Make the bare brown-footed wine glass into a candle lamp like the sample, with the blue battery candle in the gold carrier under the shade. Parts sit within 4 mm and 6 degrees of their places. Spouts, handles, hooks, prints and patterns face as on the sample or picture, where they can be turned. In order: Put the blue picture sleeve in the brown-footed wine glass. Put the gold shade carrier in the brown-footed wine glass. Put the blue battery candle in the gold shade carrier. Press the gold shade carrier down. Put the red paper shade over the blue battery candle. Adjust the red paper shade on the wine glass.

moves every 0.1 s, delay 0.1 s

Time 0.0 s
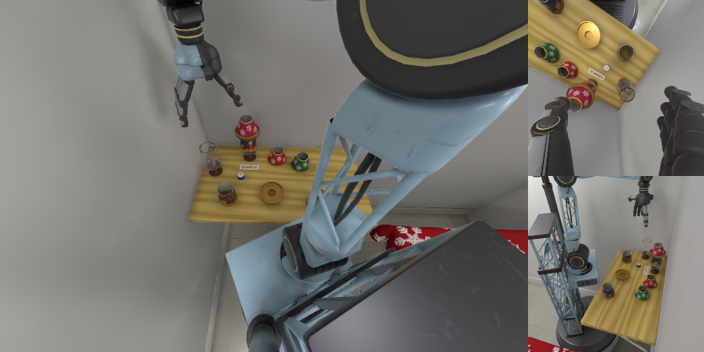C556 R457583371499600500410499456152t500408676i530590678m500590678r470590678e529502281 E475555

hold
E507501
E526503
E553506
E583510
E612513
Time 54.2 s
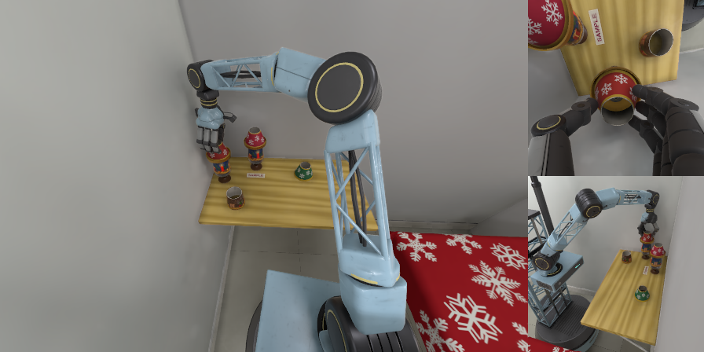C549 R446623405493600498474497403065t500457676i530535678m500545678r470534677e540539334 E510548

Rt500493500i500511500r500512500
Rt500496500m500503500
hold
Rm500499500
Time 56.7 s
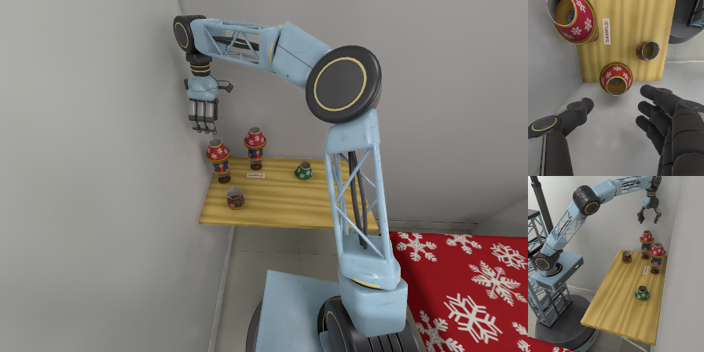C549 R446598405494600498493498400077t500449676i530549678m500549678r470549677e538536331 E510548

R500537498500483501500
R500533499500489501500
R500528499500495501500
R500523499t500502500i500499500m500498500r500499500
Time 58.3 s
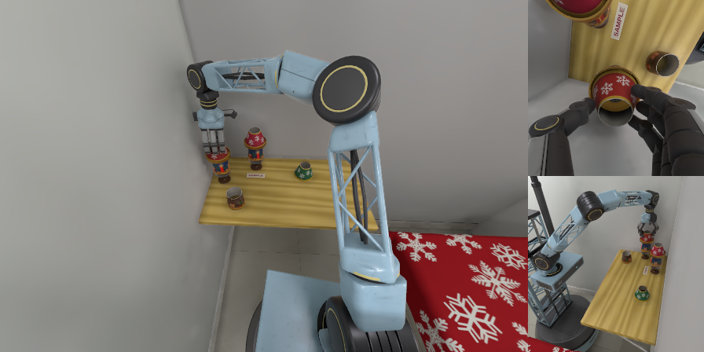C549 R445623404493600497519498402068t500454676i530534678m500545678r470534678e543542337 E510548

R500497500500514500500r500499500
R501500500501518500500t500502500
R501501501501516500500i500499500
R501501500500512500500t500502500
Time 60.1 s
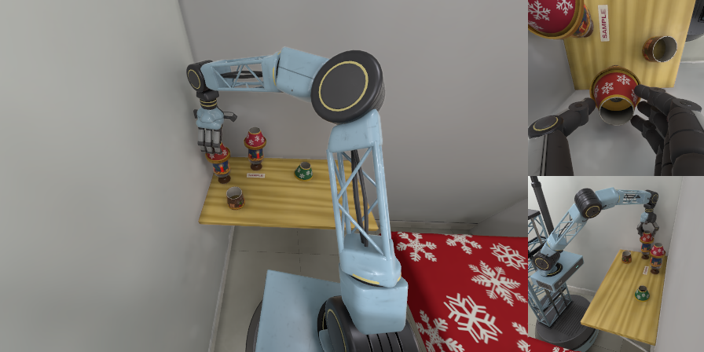C549 R445623404492600499489499401075t500451675i530540678m500549678r470541678e542539334 E510548

Rt500499500i500506500
Rm500499500
Rm500498500
hold
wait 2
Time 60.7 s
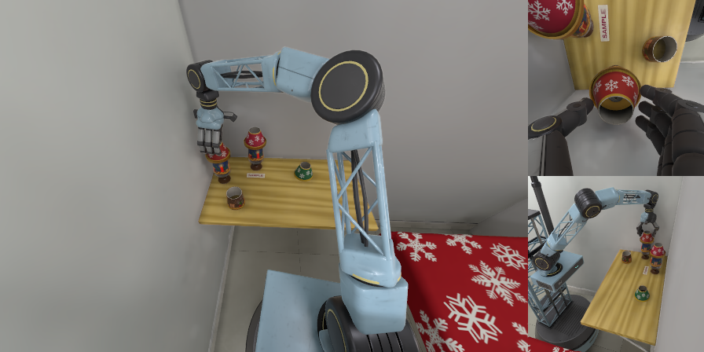C549 R445623404492600499489499401077t500449675i530548678m500549678r470548678e542539334 E510548

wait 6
R501501500t500501500
R502502500t500503500i500498500m500498500r500498500
Rt500501500i500499500m500499500r500499500
Rt500504500i500495500m500495500r500495500
Rt500507500i500492500m500493500r500493500
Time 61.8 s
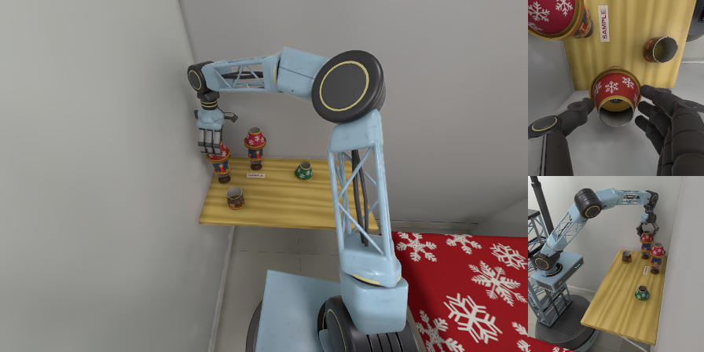C549 R446623404492600499489499401074t500451675i530547678m500548678r470547678e542539334 E510548

Rt500510500i500490500m500490500r500490500
Rt500507500i500489500m500494500r500489500
Rt500498500i500489500m500500499r500489500
Ri500489500m500500499r500489500
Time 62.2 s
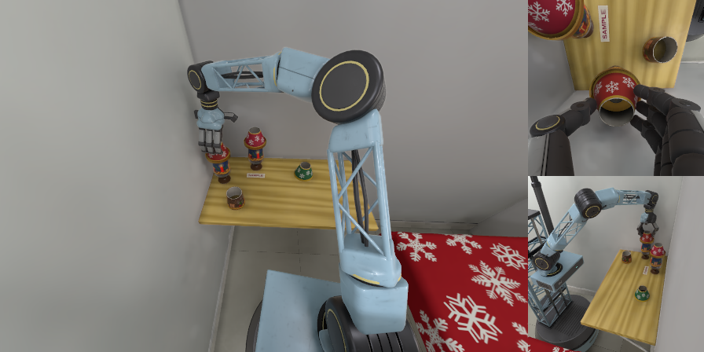C549 R446623404492600499489499401066t500455676i530536678m500545679r470536678e542539334 E510548

Rt500503500i500502500m500498500r500502500
Rt500506500m500498500r500504500
Rt500507500
R500497500500499500500i500500499
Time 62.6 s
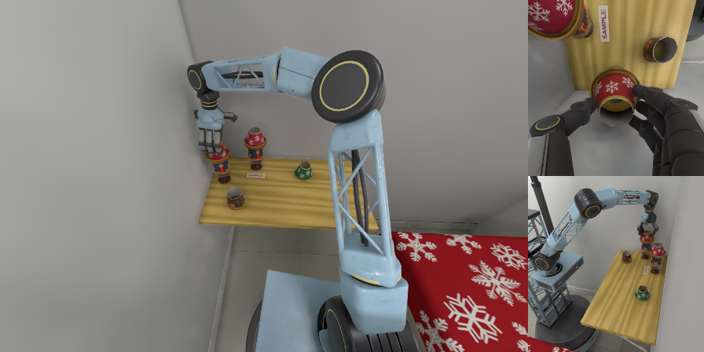C549 R446623404492600499489499401066t500455676i530535678m500544678r470534678e542539334 E510548

R500495500500496500500i500499500m500497500
R499496500500491500500m500496500
R499499501500487500500
R499501501500488500500
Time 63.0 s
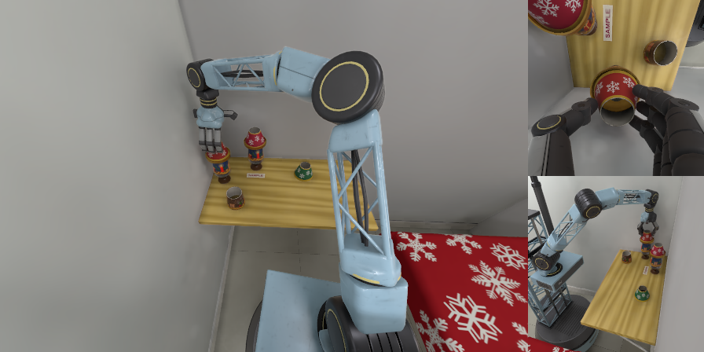C549 R445622404492600499499499400065t500457676i530535678m500545678r470535678e542539334 E510548

R500500500500491500500
R500499500
R500499500500499500500
hold
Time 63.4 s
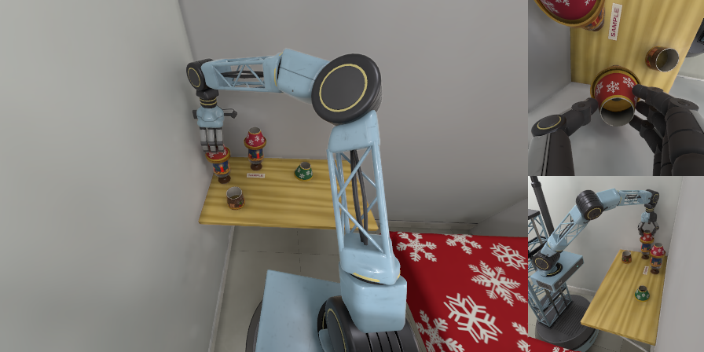C549 R445622404493600498510499400064t500457676i530535678m500545678r470535678e542541336 E510548

hold
R501501501500500499500
R501503501499500498500t500502500i500499500r500499500
R500503501t500501500m500499500r500499500
Rt500499500i500501500m500501500r500501500
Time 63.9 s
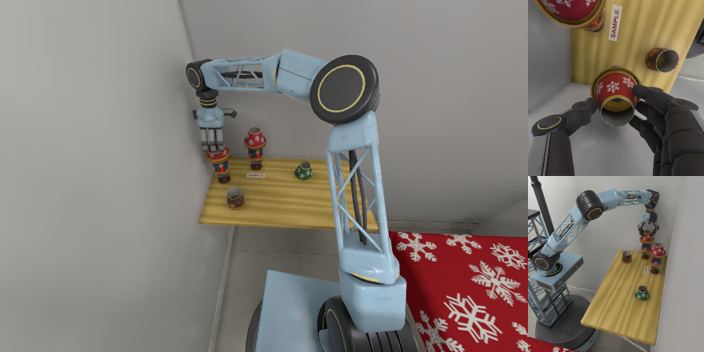C549 R446623405494600497510498400064t500457676i530535678m500544678r470535678e542541337 E510548

hold
R500500499t500498500i500502500m500501500r500502500
Ri500502500m500502500r500502500
Rt500496500i500504500m500504500r500504500
Rt500493500i500509500m500507500r500509500
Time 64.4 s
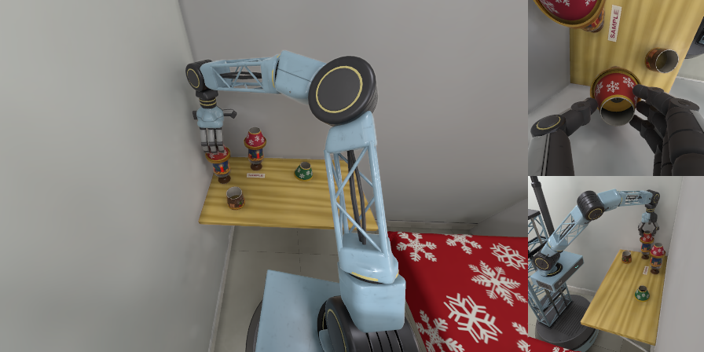C549 R445623405494600497510498400067t500456676i530536678m500546678r470536678e541542337 E510548

Ri500511500r500511500
Rt500497500m500503500
Rt500499500m500499500
hold
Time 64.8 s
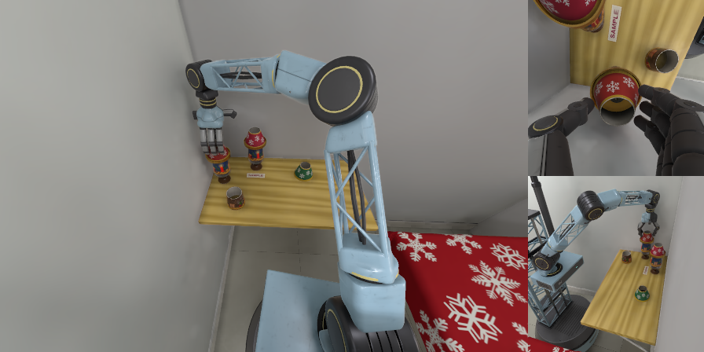C549 R445623405494600497510498400079t500450676i530546678m500552678r470546678e541542337 E510548

Rm500497500
Rm500497500
hold
R500499500t500498500i500502500m500501500r500502500
R500493500t500494500i500505500m500505500r500506500
R500484500t500491500i500509500m500508500r500509500
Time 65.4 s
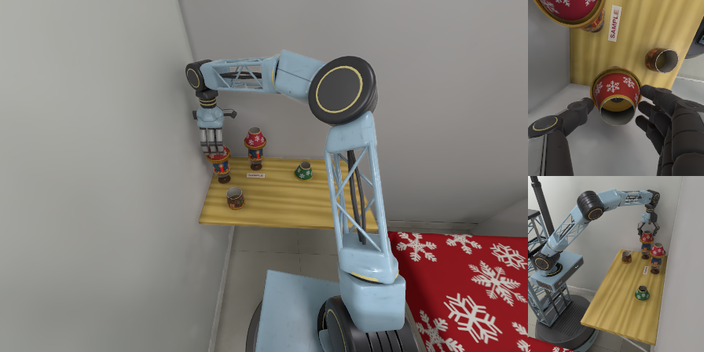C549 R445623405494600497510498400077t500449676i530549678m500549678r470549678e541542337 E510548

R501472500t500489500i500511500m500510500r500511500
R502461500
R506454500
R510451499
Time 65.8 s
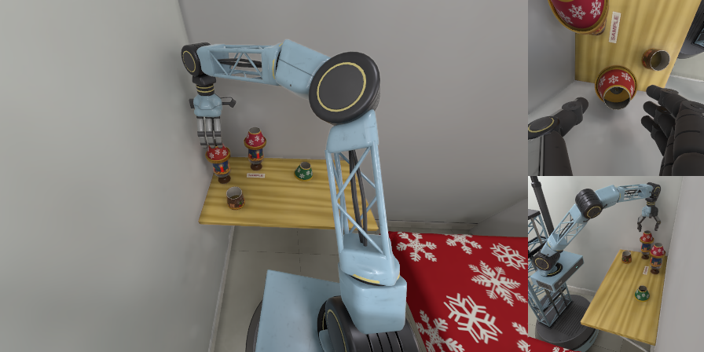C549 R446609405494600497510498401097t500439676i530560678m500559678r470560678e541539334 E510548

R512456499
R511463500
R508475500
R505484500
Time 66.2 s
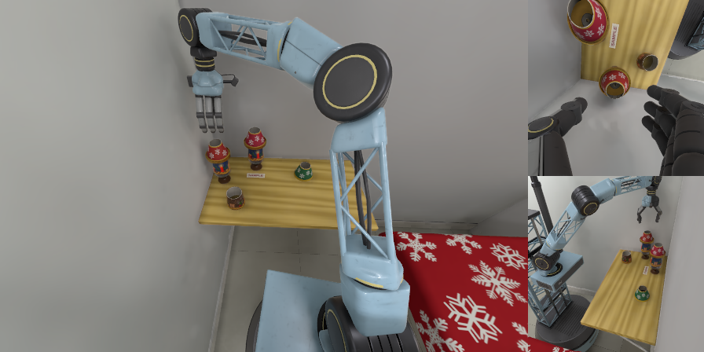C549 R451591405494600497510498400099t500438676i530560678m500560678r470560678e541536330 E510548

R502492500
hold
hold
hold
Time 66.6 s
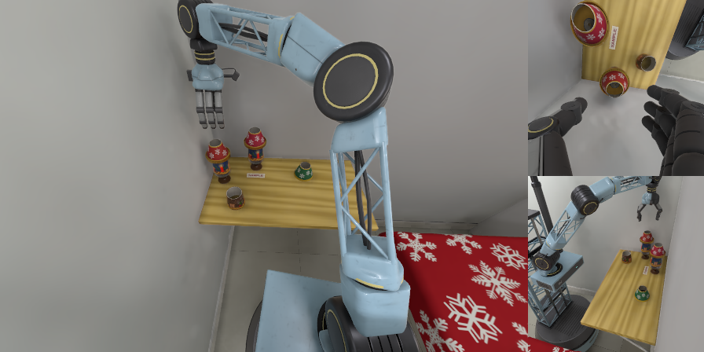C549 R452588405494600497510498401099t500438676i530560678m500560678r470560678e541535330 E510548

hold
hold
hold
hold
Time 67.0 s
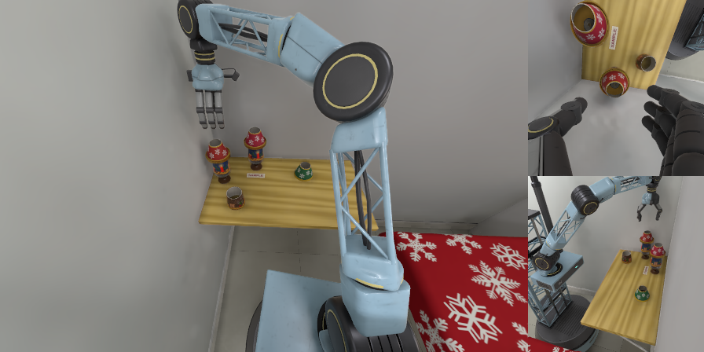C549 R452588405494600497510498401099t500438676i530560678m500560678r470560678e541535330 E510548

hold
hold
hold
hold
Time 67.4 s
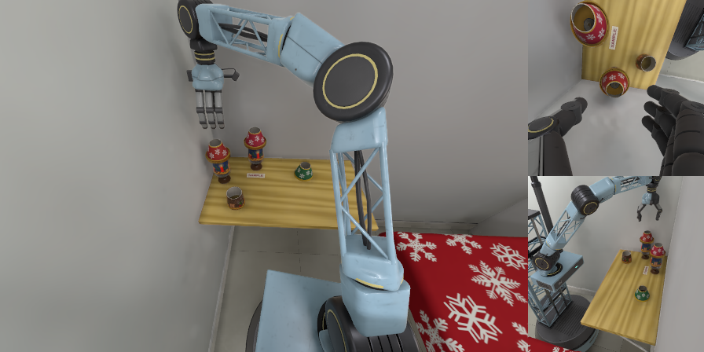C549 R452588405494600497510498401099t500438676i530560678m500560678r470560678e541535330 E510548

done
